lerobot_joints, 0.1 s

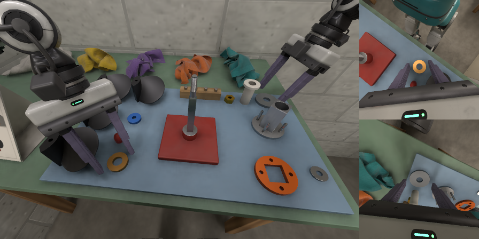R joints 117 44 -124 65 -48 84 -86, 545 -304 48, -5 32 -95, -99 -16 0, 88. L joints 133 46 -126 121 -46 72 -84, 309 151 45, -25 -21 -94, -63 77 0, 64. Torso joints 268. Base. Head 0 48. Camera 149 0 355, 67 0 -74, 0 -100 0
{"right_j1.pos": 117.0, "right_j2.pos": 44.1, "right_j3.pos": -124.1, "right_j4.pos": 65.5, "right_j5.pos": -47.6, "right_j6.pos": 83.8, "right_j7.pos": -86.2, "right_grip.pos": 69, "left_j1.pos": 133.4, "left_j2.pos": 46.3, "left_j3.pos": -125.5, "left_j4.pos": 120.9, "left_j5.pos": -45.9, "left_j6.pos": 72.0, "left_j7.pos": -84.3, "left_grip.pos": 50, "t1.pos": 268.0, "forward.pos": 0.0, "left.pos": 0.0, "turn_left.pos": 0.0, "pan.pos": 0.0, "tilt.pos": 48.0}

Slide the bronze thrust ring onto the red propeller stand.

{"right_j1.pos": 116.9, "right_j2.pos": 44.2, "right_j3.pos": -124.1, "right_j4.pos": 65.8, "right_j5.pos": -47.8, "right_j6.pos": 83.4, "right_j7.pos": -86.2, "right_grip.pos": 69, "left_j1.pos": 133.3, "left_j2.pos": 46.3, "left_j3.pos": -125.5, "left_j4.pos": 120.9, "left_j5.pos": -45.9, "left_j6.pos": 72.0, "left_j7.pos": -84.3, "left_grip.pos": 50, "t1.pos": 268.0, "forward.pos": -0.1, "left.pos": 0.0, "turn_left.pos": 0.0, "pan.pos": -0.1, "tilt.pos": 47.9}
